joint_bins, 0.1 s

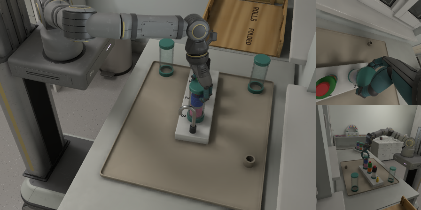R joints 52 69 78 84 99 -78 -103, 552 -63 166, -26 29 -92, 63 -67 -39, 54, tips 12 6 104, 21 73 105, 5 73 105. Torso joints 574. Base. Camera 680 -951 969, -20 68 -70, 96 28 0

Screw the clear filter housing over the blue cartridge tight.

122 126 123 123 135 120 169 123 128 128 128 128 128 128 128 128 128 128 128 128 128
